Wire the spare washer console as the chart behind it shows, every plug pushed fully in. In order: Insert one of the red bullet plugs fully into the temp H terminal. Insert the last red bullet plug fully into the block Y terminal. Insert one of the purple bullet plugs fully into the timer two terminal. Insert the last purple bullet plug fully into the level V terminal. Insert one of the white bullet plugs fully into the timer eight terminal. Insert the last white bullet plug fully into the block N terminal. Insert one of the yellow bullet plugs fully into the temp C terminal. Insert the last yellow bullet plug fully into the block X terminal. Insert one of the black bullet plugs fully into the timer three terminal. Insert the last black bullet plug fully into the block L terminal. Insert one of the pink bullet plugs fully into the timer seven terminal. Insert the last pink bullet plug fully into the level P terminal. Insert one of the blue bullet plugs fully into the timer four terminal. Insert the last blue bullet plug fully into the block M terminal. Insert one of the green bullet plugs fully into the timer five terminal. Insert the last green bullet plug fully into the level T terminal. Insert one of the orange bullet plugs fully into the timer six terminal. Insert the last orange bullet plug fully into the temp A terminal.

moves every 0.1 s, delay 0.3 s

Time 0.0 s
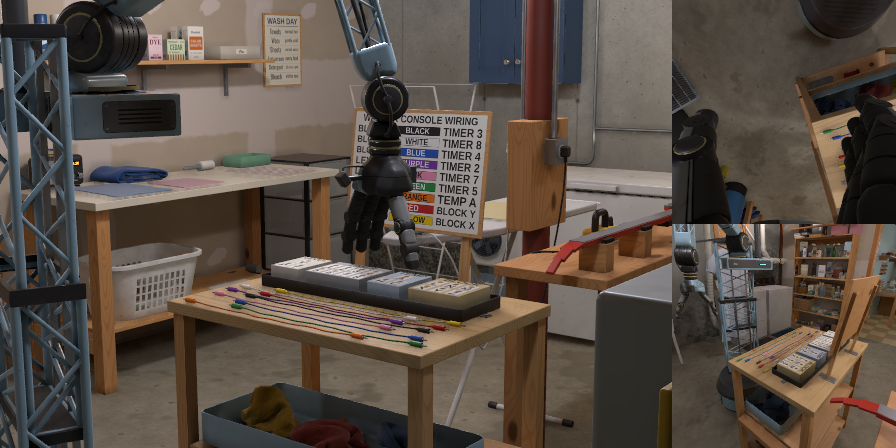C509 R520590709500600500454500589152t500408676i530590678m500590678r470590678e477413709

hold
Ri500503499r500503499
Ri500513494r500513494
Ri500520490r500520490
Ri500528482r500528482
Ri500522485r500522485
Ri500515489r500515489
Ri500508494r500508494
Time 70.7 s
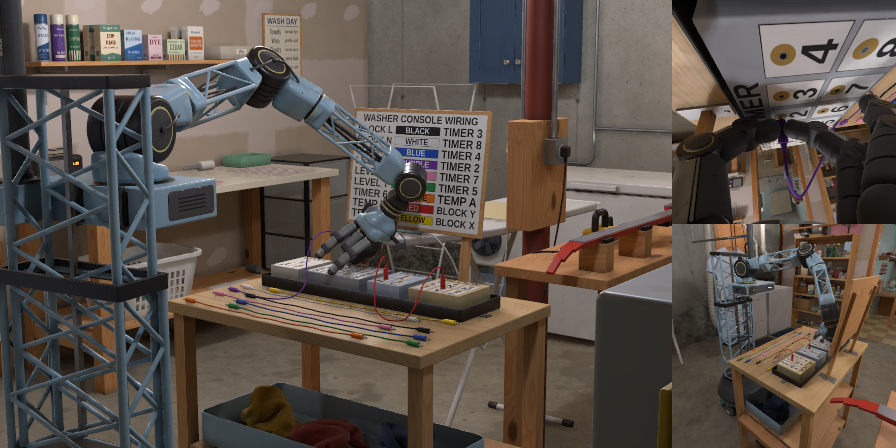C509 R506635901444579527437481425003t500484659i530594676m500510664r470595677e452514865

R498495500496498484500t500498500
R498492501495498483500t500498500m500502500
R497488502495498483500t500496500m500504500
R496486503495499483500t500494500i500509495m500507499r500510495
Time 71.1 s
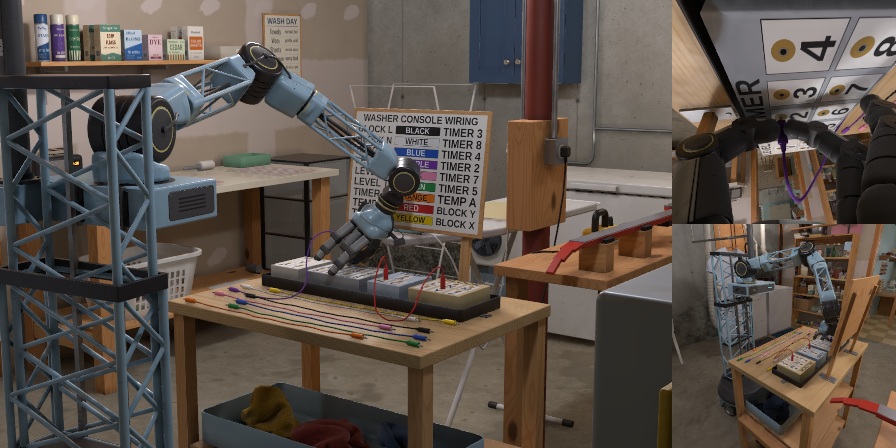C509 R506635901452584524436485425004t500483659i530596676m500510664r470595677e447512866

R495485503495499483500i500519490m500507497r500517491
R494487504496498484500t500505499i500529481m500493496r500529481
R495492503497498489500t500508499m500491497
Rm500493498
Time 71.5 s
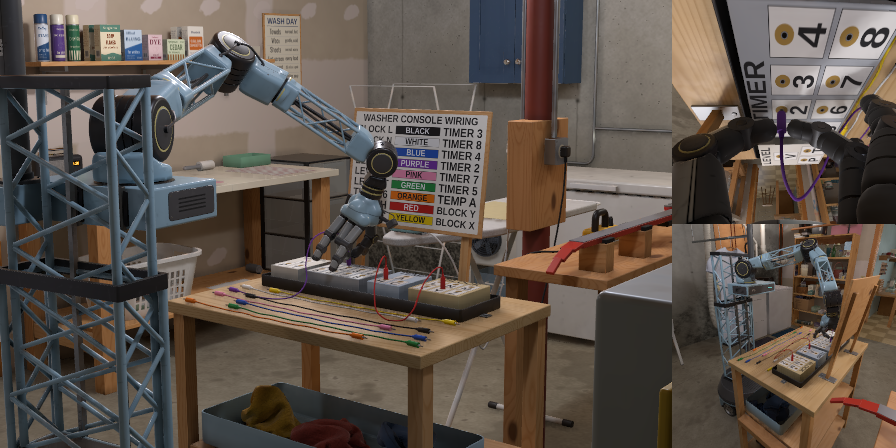C509 R506631901472595517435495424013t500479659i530598674m500515663r470599675e431505871

R500502500t500505500m500496500
Rt500504500m500495500
Rt500504500
R500502500t500504500m500495500
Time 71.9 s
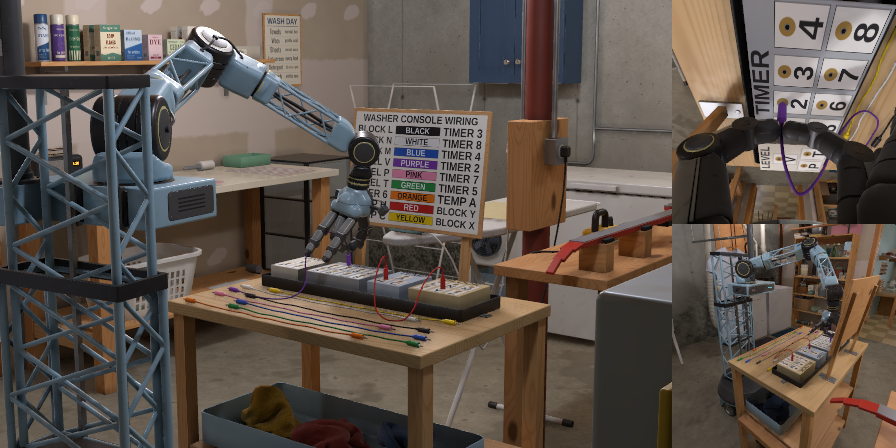C509 R504628902484598513436500423001t500485658i530624658m500509660r470624658e418501873

Rt500505497i500499501m500492495r500499501
R500504500t500513491i500494505m500479485r500496503
R500506499t500521485i500493506m500468474r500493506
R500508499t500523483i500492506m500466470r500493506
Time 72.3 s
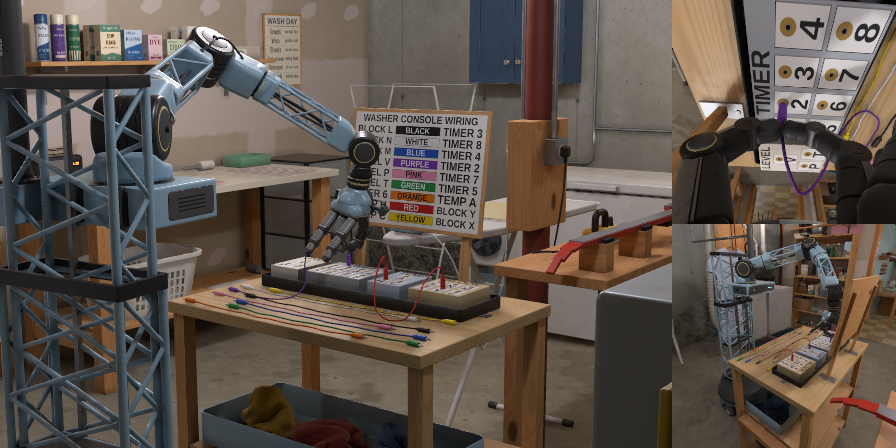C509 R504628902484598513436500423000t500486659i530625657m500507661r470625657e418502873

R500510499i500492506m500465471r500492506
R499512500i500492506r500492506
R499514499t500522484i500492505m500465471r500492506
R499516499i500492505r500492505
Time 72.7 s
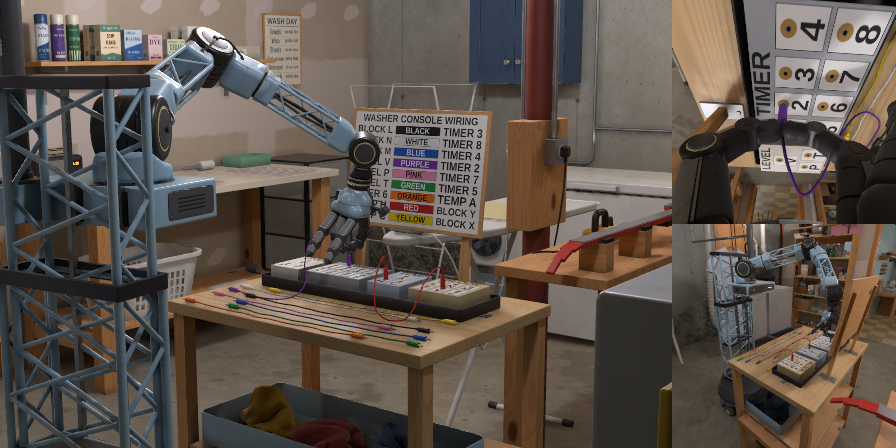C509 R505629902484598514436500423000t500486658i530617663m500508661r470618663e418502873

R499515500i500492505r500492505
R499517500i500492505
Ri500492505r500494503
Ri500492504r500494503
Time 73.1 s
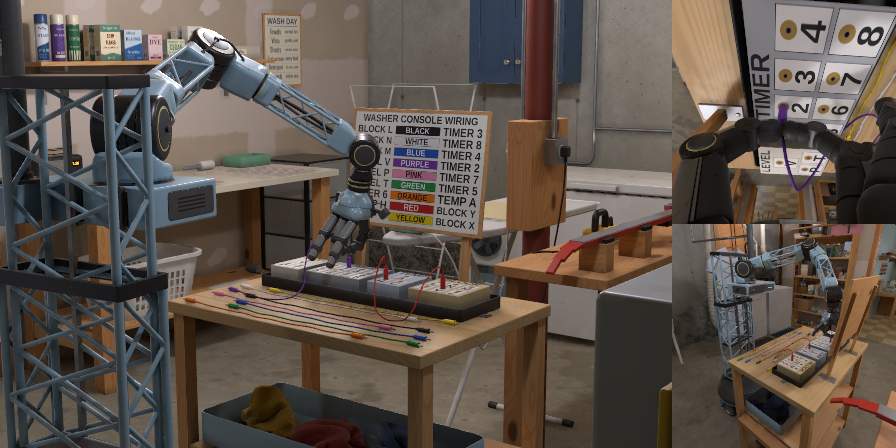C509 R505630902484598514436501423000t500487658i530608669m500508660r470608670e419503873

hold
Rr500495502
Ri500497501r500495502
R499514500
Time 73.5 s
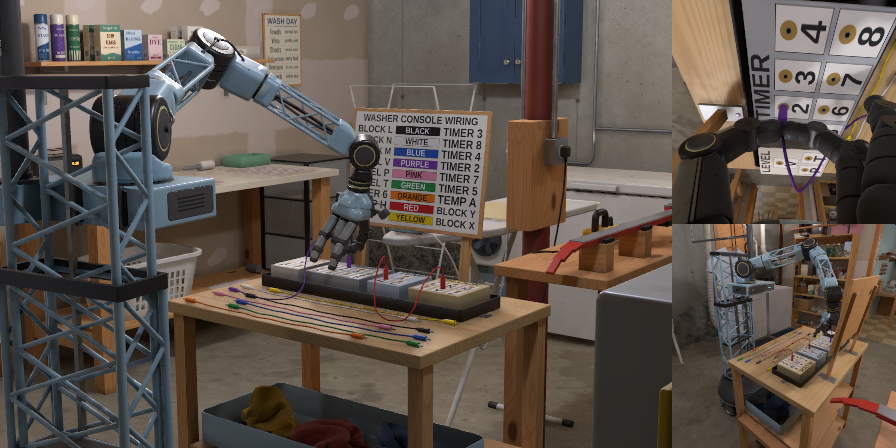C509 R505630902485598514436501423000t500486657i530598675m500508660r470601674e419503873

R499509500
R499505501t500520487i500503499m500468476r500501499
R499502501t500509493i500514493m500484488r500513493e496505502
R499500501t500496500i500521487m500505498r500523486e497502501
R499499501t500491501i500524484m500513500e498499500
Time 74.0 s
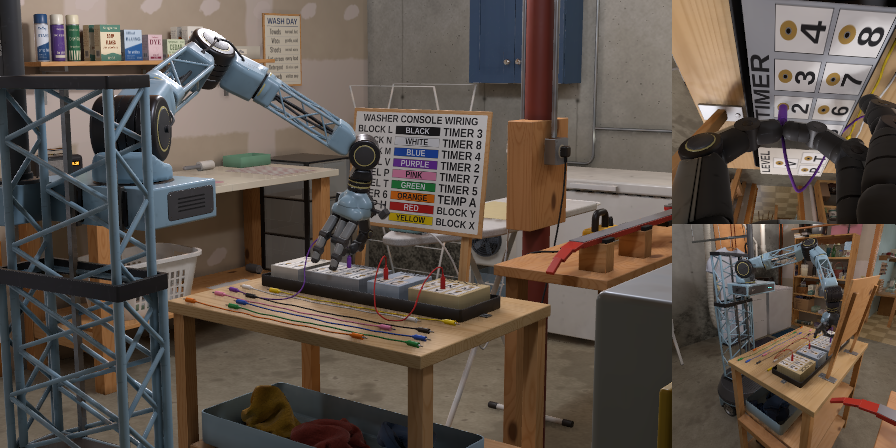C509 R505630902484598514436501423000t500486657i530595676m500508660r470596676e419503873

R501495499t500489502i500518487m500515501r500515489e501497499
R506492495t500490501i500511491m500512501r500510492
R509486490t500496500i500505496m500504500
R509478486t500500499
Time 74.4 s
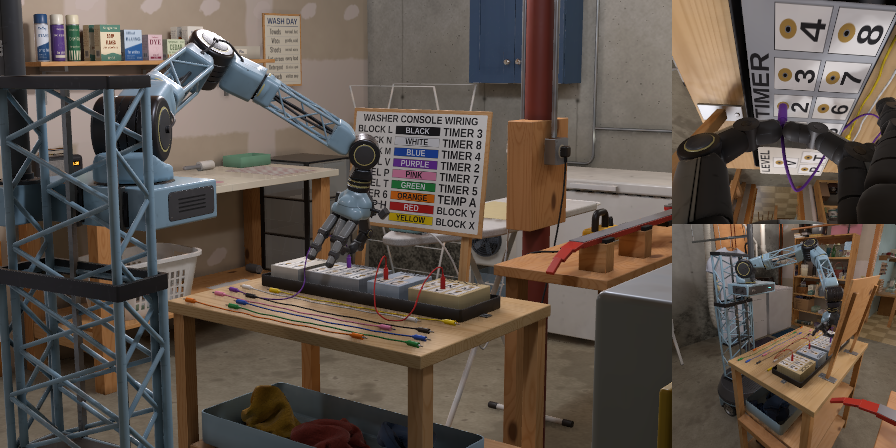C509 R504630902484598513436500423003t500484657i530613666m500511659r470614665e418503874

R498470487
R480466492t500501500
R462469498
R452476502499500500500
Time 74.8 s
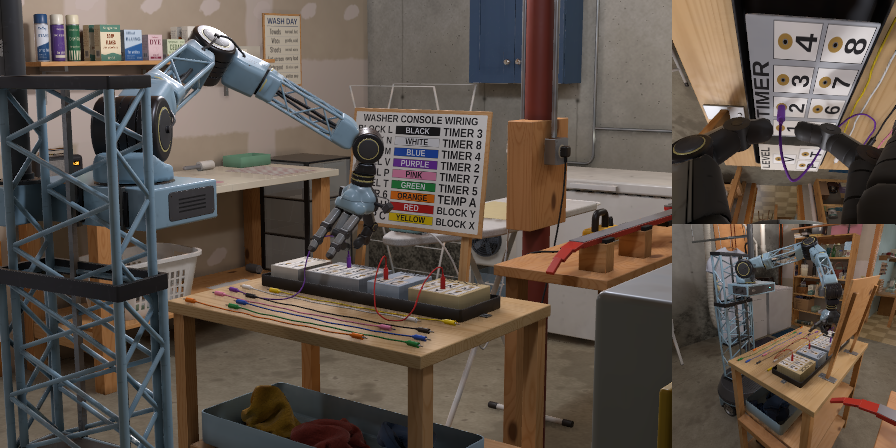C509 R507626900484598513436500423022t500476658i530625657m500522660r470624658e419500872

R448486503498500500500
R446495504498500501500e454488497
R445500504498500501500
R445503504498500501500
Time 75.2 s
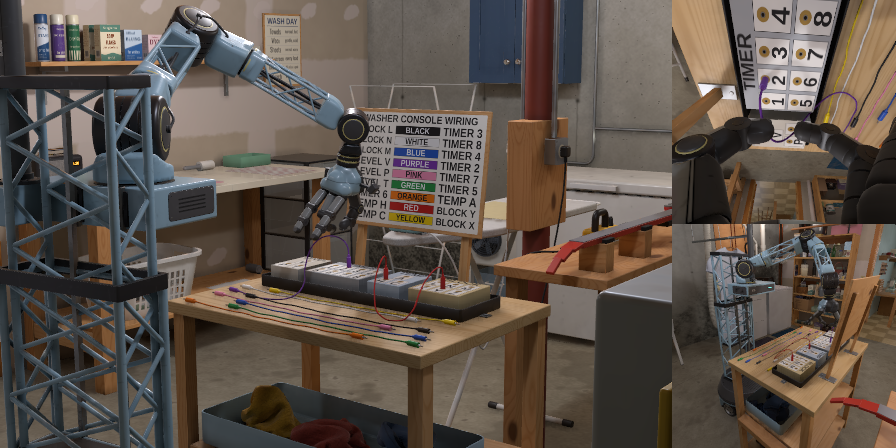C509 R495612897484598514436501423021t500477658i530625657m500521660r470624657e407488870

R445505504497500501500
R445507504
R445507504498499501500
R445508504498499501500e460497491
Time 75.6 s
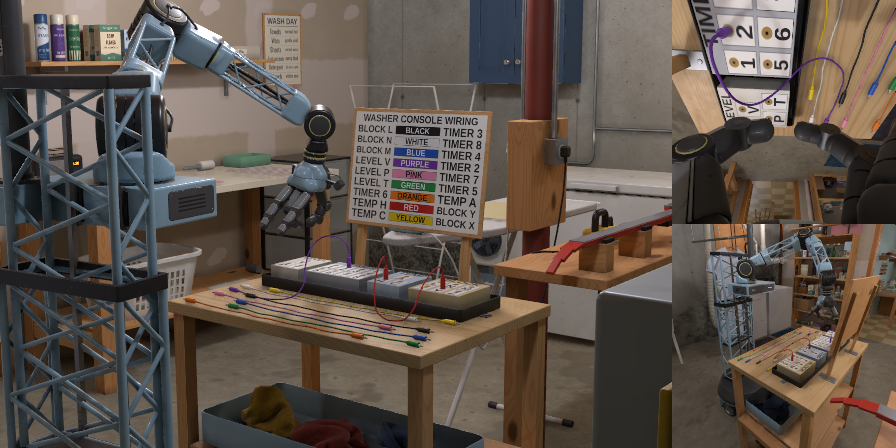C509 R473611899484598512435499424021t500477658i530625657m500521660r470624657e389483868

R447511504498500501500e462501492
R448517503498500501500e465506494
R453523503498500501500e471510496
R458528502498500501500e476514499
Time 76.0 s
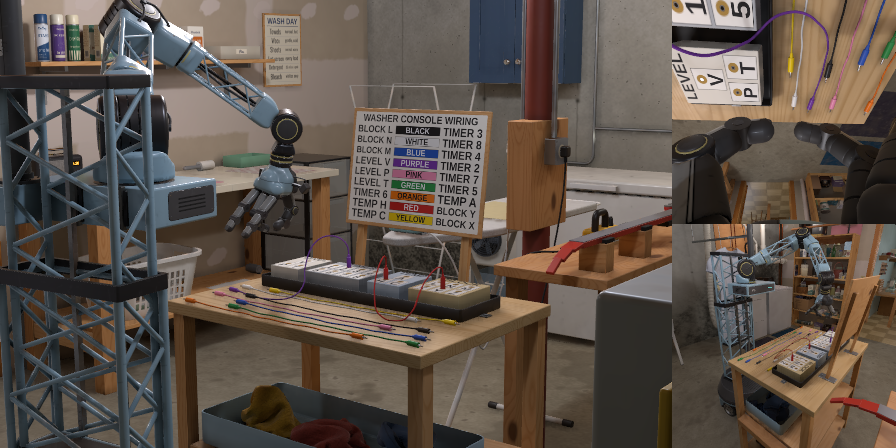C509 R451614900483598509436496423021t500477658i530625657m500521660r470624657e373480865

R466530503498500501500e482516502
R474527502e487515503
R482521501e492513503
R489514500
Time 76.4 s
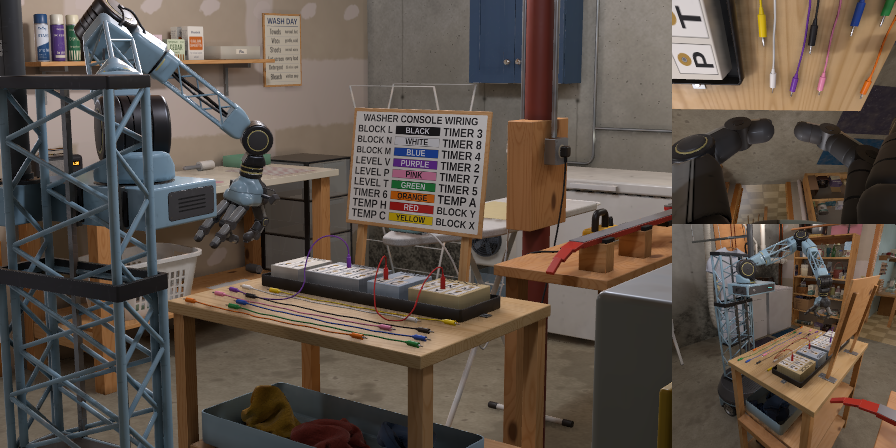C509 R432623902482598506436493424021t500477658i530625657m500521660r470624657e360484863

R494507500
hold
R500500500
hold
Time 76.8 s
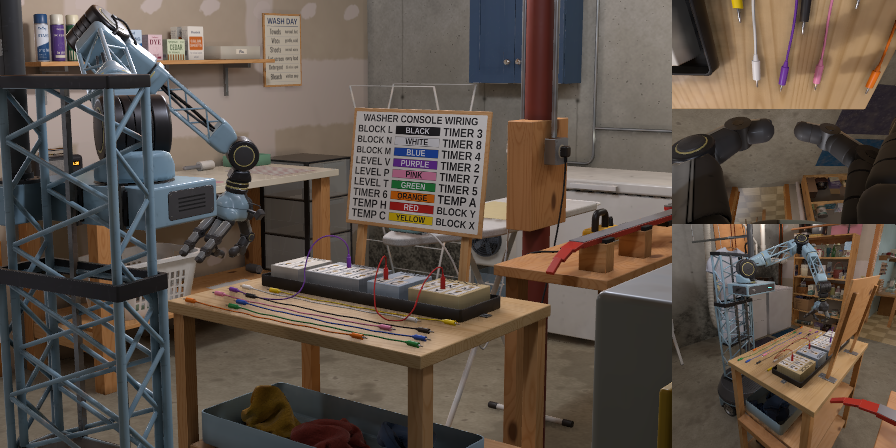C509 R424631902482598505436492424021t500477658i530625657m500521660r470624657e356489864

hold
hold
hold
R501499499
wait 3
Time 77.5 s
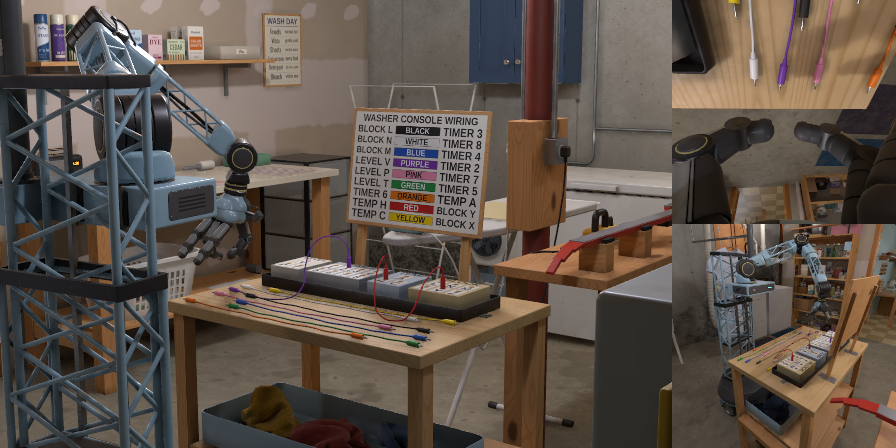C509 R423632902481598505436492424021t500477658i530625657m500521660r470624657e355489864

R504505497502502503500
R507510493505504507500
R512515490509507511500
R512516489511509513500
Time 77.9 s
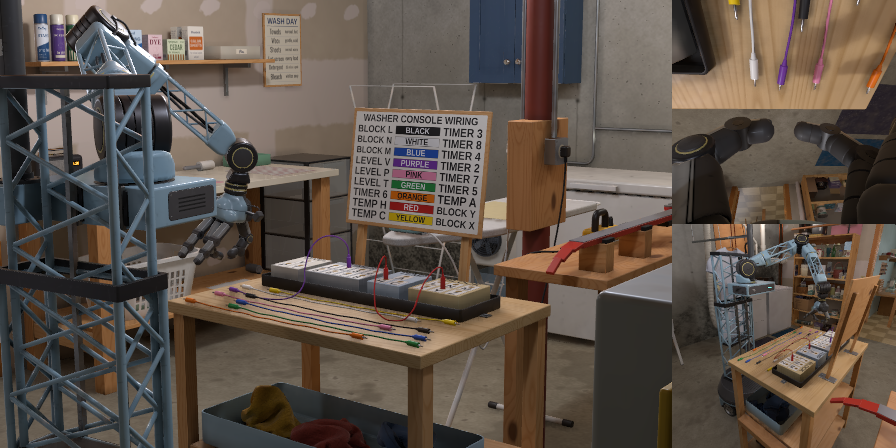C509 R423632902481598505436492424021t500477658i530625657m500521660r470624657e355489864

R511517488512510514500
R510518489512509514500e550513514
R510519490512509514500e551519514
R510520490511509514500e553522513
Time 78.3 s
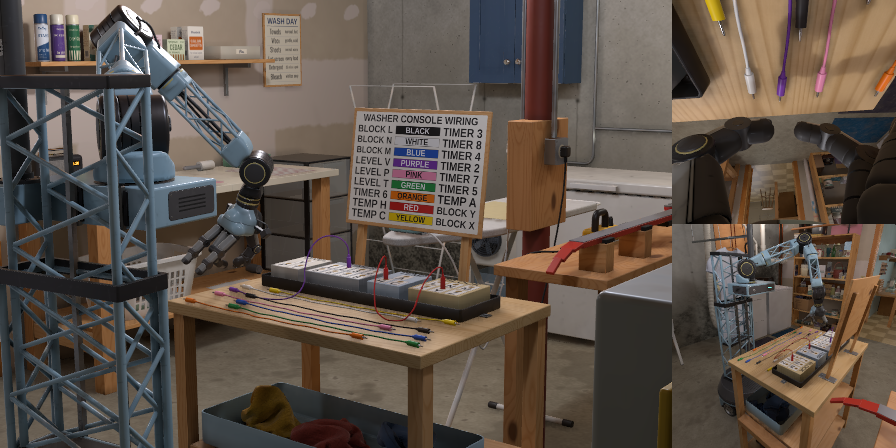C509 R427638899469593519430491430021t500477658i530625657m500521660r470624657e369489868

R509520491510509512500e550524511
R507520492508507510500e538527510
R503517495505504506500e524522507
R501513499
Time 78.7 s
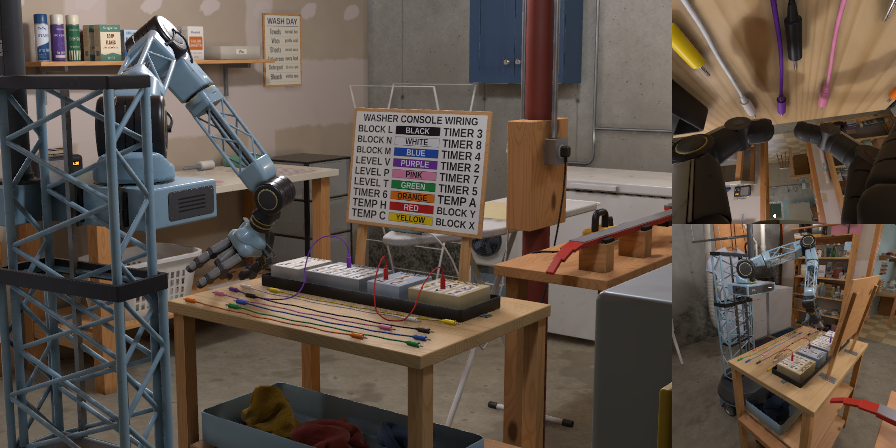C509 R430645895456582538423488437021t500477658i530625657m500521660r470624657e389495873

R499507502
R496503504
R495501505
R495501505t500501500m500499500
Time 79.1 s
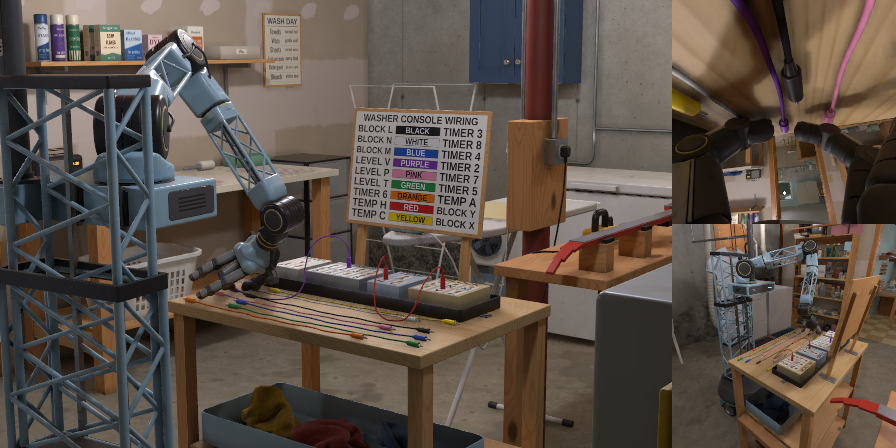C509 R432651894453576545421486441021t500477658i530625657m500521660r470624657e400503876

R496503503t500504500m500495500
R497505502
Rt500504500m500495500
R498505500t500504501m500495501
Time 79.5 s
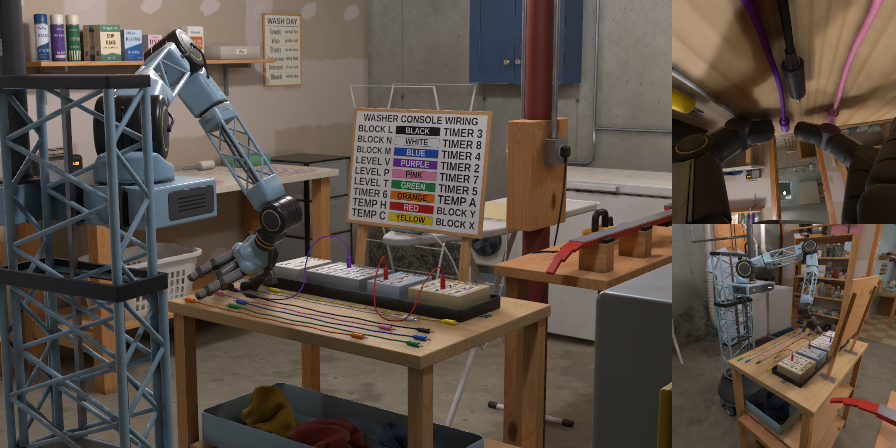C509 R431651896453576545420487441020t500478657i530625657m500521660r470624657e399503876

R497505500499499501500
Rt500504500m500495500
Rt500504500m500498499
Rt500504500m500500499
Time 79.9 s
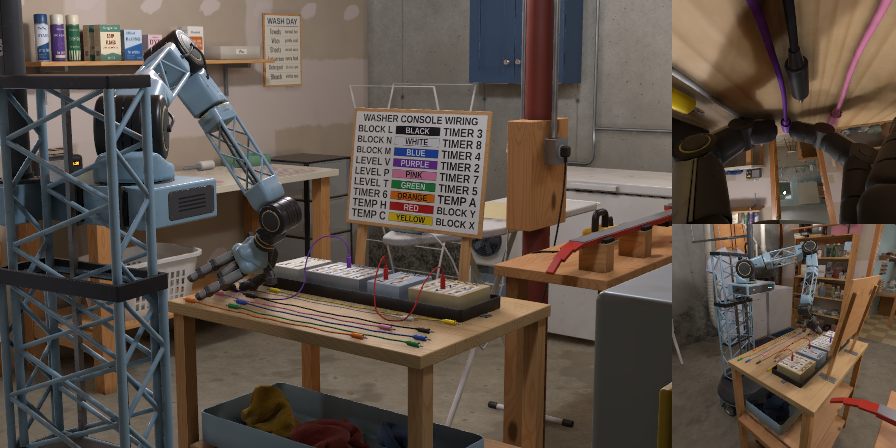C509 R431652896454576546420488441010t500481658i530625657m500515660r470624657e399503876

Rt500499501m500499500
Rt500504498i500498502m500490495r500497503
Rt500502499i500496503m500493497r500495505
Rr500494505
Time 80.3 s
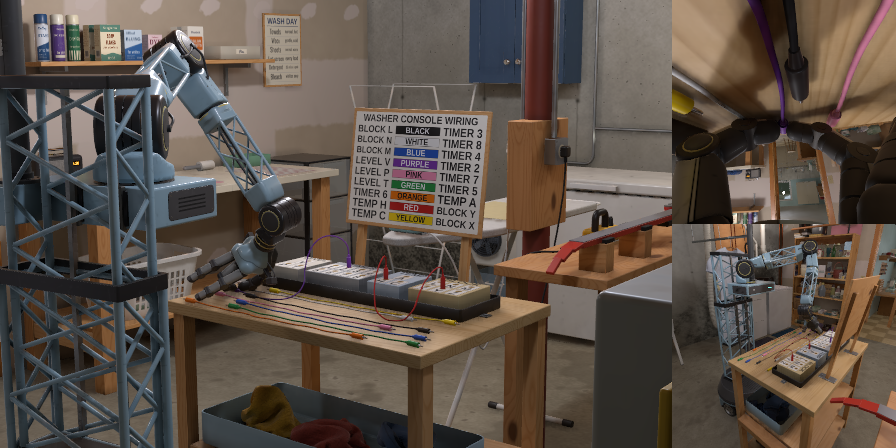C509 R431652896454576546421488440006t500484657i530625657m500513660r470624657e399503876

R499503499t500503499i500497502m500494497r500496503
Rt500504499i500495504m500493497r500499501
Ri500495505m500492496r500497502
hold
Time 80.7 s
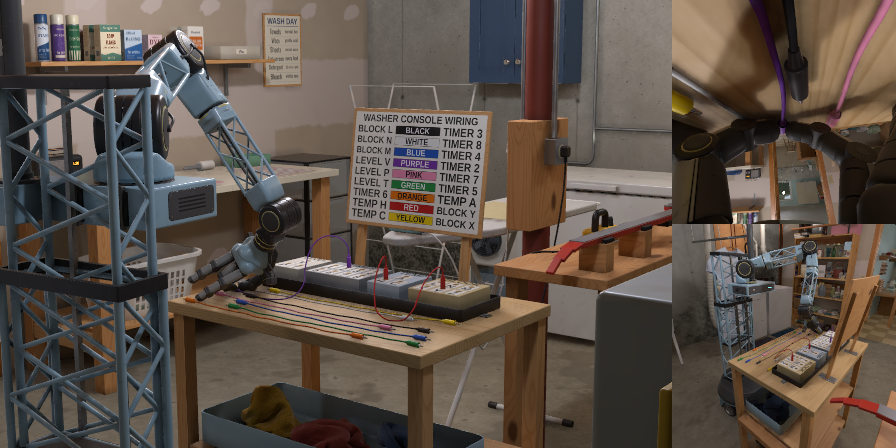C509 R430652896454576546421487440005t500483657i530621660m500511660r470619662e399504876

Rt500506498i500495504m500490495r500498501
Ri500498502r500498501
R498501500t500507497m500489494r500498501
R499498499i500497502m500488493r500497502
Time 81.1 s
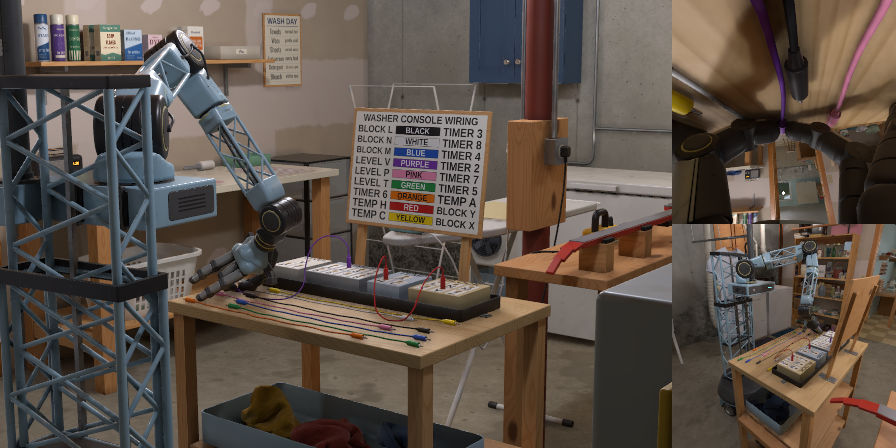C509 R431652896453576545421487440005t500483657i530620662m500511660r470616664e399504876

R499492499t500508496i500498501m500487493
R500484499
R501476499t500509496i500496503m500486492r500497502
R501474498t500510495i500492505m500485491r500494504e494479493
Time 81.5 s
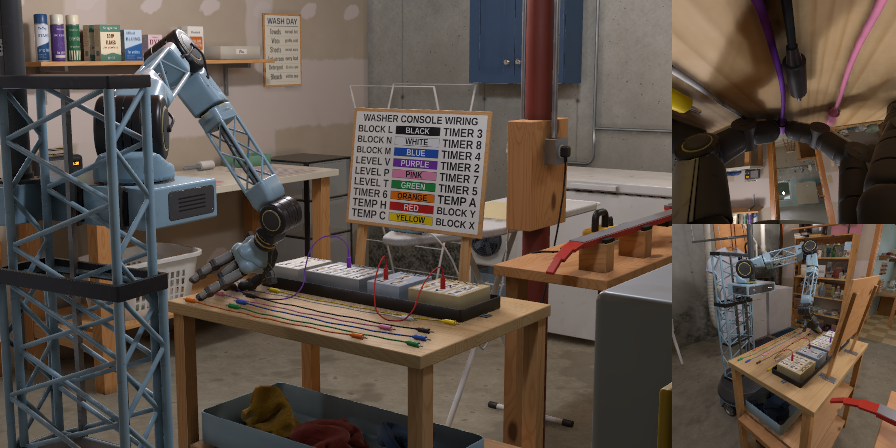C509 R430651896453576545421486440004t500483658i530617663m500511660r470613665e399503876

R501476498m500484490r500493505
R501483499t500511494i500492505m500483490r500493505
R501491500i500492505m500482489r500492505
Ri500492505r500493504
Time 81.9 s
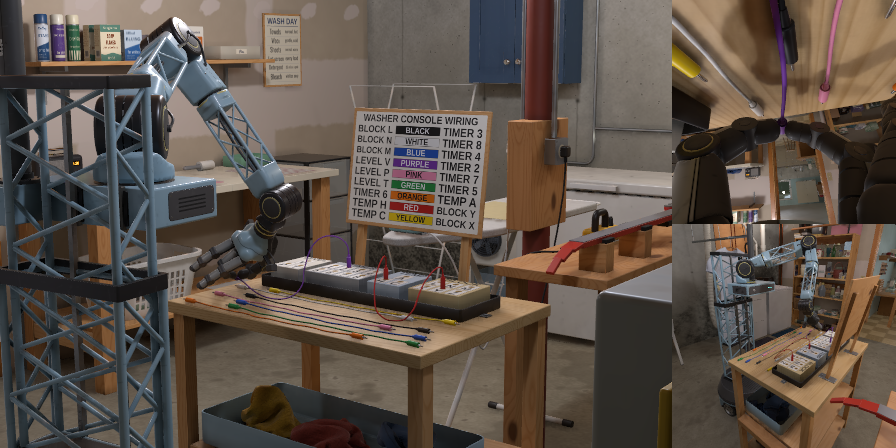C509 R431643895453576545421486440004t500484658i530614666m500511661r470611667e398496873

Ri500492505r500494503
Ri500492504r500495502
hold
R500499500r500496502
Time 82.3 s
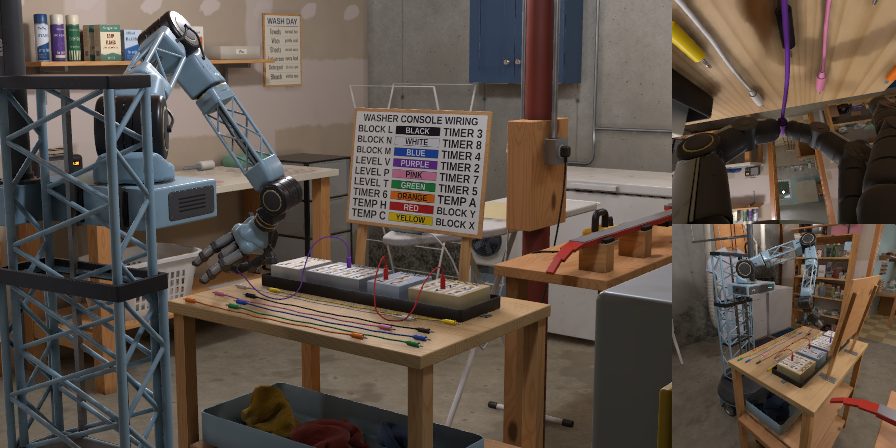C509 R431639895453576545421486440004t500484658i530603672m500511661r470601674e397492872

R502494501
R504486502
R507478504497499497500
R508473505494498493500
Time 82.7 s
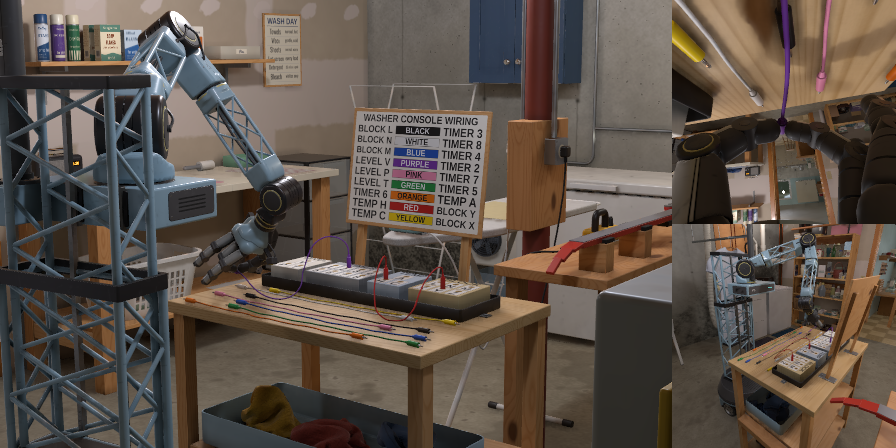C509 R431639895453576545421486440004t500484658i530596676m500511661r470597675e397492872

R507471507490497490500t500513492i500499501m500480487e465473486
R508471507488497488500t500515491m500477485
R509471508487496486500t500513492i500498501m500480487r500498500
R510471509487496485500t500515491m500477485r500499500
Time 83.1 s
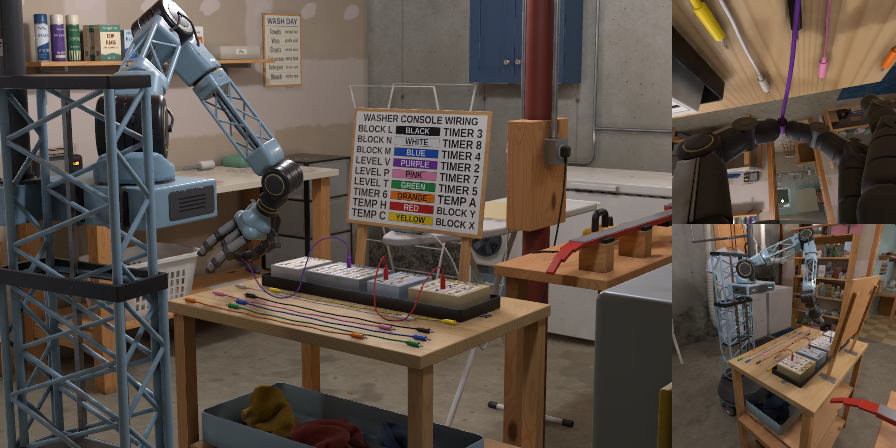C509 R434630897457581540421487440004t500484658i530596676m500511661r470595676e393485869

R512473510486496486500t500517489i500499500m500474481
R514475512486496486500t500518488i500501499m500473480r500501500
R518478514486496485500t500519488i500502499m500471479r500502499
R519481515487496485500t500519487i500504498m500471478r500504498
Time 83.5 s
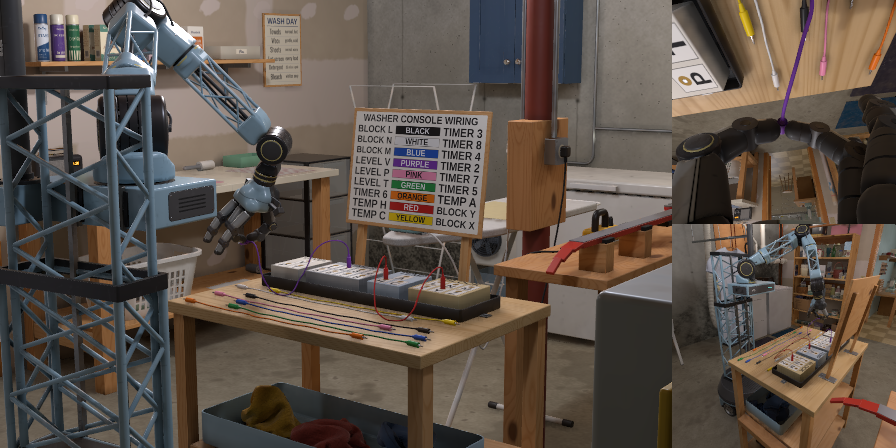C509 R437620899468592525422490438004t500484658i530594677m500511661r470593677e378476863

R521486516487496486500i500504498m500470478r500504498
R522490516487496486500t500520487m500469477e477533510
R524493517486496485500t500520486m500469476
R523496517487496485500
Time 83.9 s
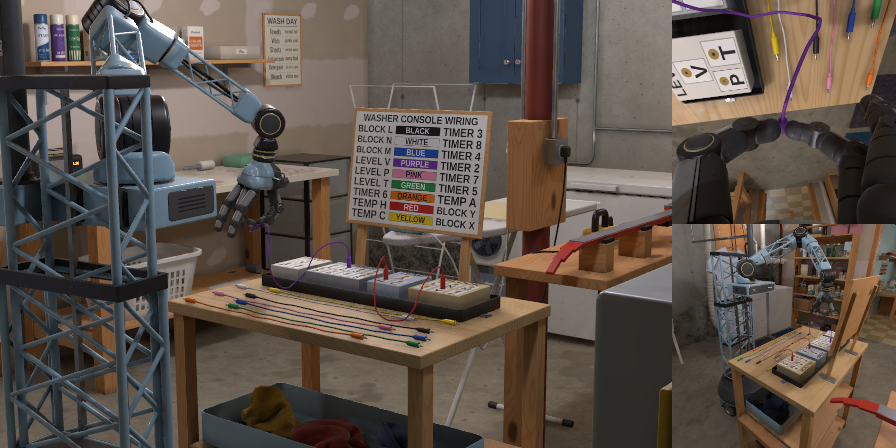C509 R445611904488599504424493435003t500484659i530596676m500511661r470596675e366478862

R525499517487496485500t500521485m500468474
R525500516487496486500
R525501516487496486500t500522484i500499501m500467473r500499500
R525502516487496486500
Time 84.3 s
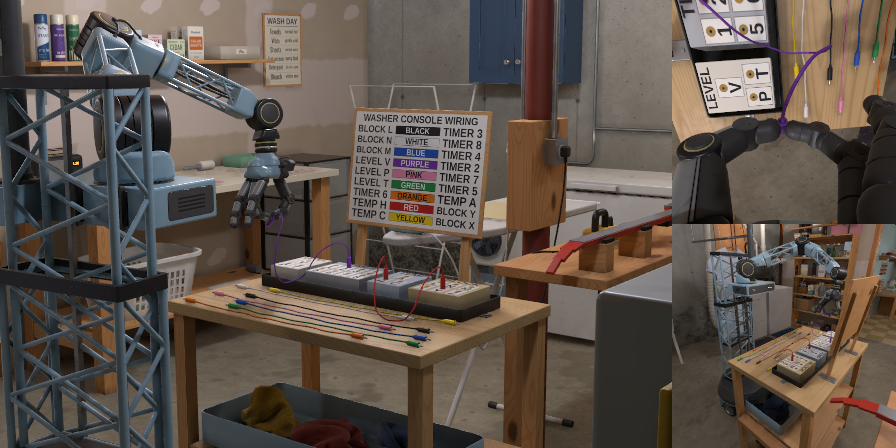C509 R455608910507599485427495432003t500484659i530598674m500511661r470598675e359492866

R525505516487496486500i500498501m500466472r500498501
R525507516487496486500
R524510515487496486500t500523483i500498501m500465471
R522514514487496486500
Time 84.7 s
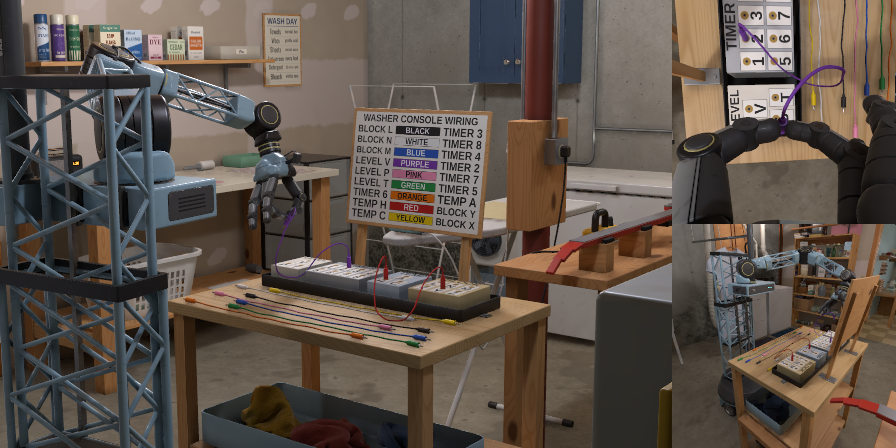C509 R464608915524592470430495429003t500484659i530598675m500511661r470597675e358509871

R518520512488496486500i500498501r500498501
R514526510488496486500
R509529506489496488500
R506529504492497490500
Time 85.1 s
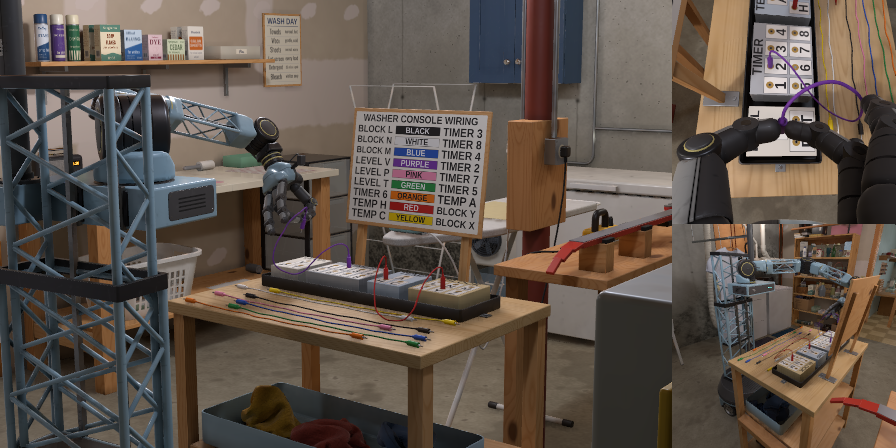C509 R475612922544577454433494426003t500484659i530596676m500511661r470596675e362529876

R504522501496498494500t500523484i500499500m500466473
R502514501t500520487i500496502m500470478r500496502
R501506500t500517489i500493503m500474482r500492503
Rt500514491i500494502m500478486r500494502
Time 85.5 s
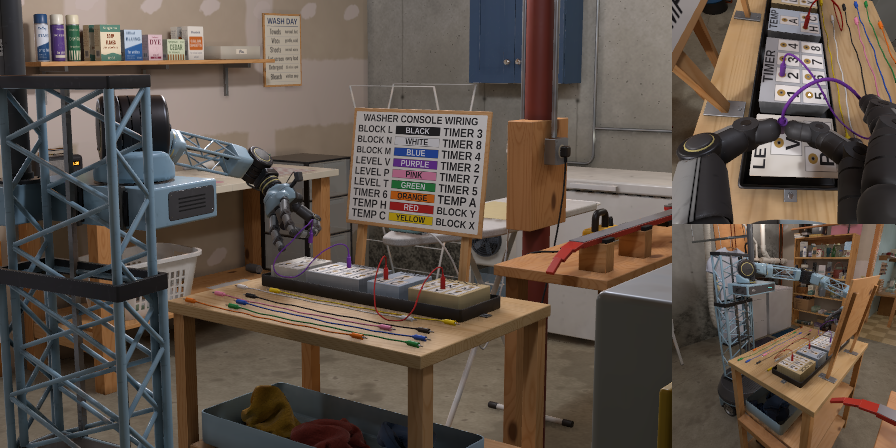C509 R479623924557563447435494424003t500484659i530595676m500511661r470595676e366548876

Rt500513492i500499500m500480487r500499500
Ri500503499r500503499
Ri500505498r500505498
hold
